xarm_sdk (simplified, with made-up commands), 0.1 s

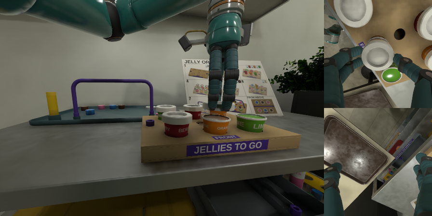R 418 -207 241, 0 0 -100, 0 100 0, 126, tips 0 -75 146, 12 74 147, -12 74 147. L 418 142 98, 0 0 -100, 93 37 0, 52, tips 0 35 145, 12 -34 146, -12 -34 147. Base. Head 43 9. Camera 164 63 121, 72 67 -16, 68 -73 0
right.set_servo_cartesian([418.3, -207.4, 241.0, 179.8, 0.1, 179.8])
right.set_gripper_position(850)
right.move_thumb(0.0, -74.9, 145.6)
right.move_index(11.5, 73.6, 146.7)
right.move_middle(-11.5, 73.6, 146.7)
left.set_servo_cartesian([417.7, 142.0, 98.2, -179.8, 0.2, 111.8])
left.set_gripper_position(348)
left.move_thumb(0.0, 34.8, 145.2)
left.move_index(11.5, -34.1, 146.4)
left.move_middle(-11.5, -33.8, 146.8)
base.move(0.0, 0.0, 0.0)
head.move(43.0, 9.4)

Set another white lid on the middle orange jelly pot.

right.set_servo_cartesian([418.3, -207.3, 240.9, 179.9, 0.1, 179.8])
left.set_servo_cartesian([417.0, 144.1, 82.2, -179.9, 0.2, 111.8])
left.set_gripper_position(247)
left.move_thumb(0.0, 20.3, 142.3)
left.move_index(11.5, -23.4, 144.5)
left.move_middle(-11.5, -22.9, 144.8)
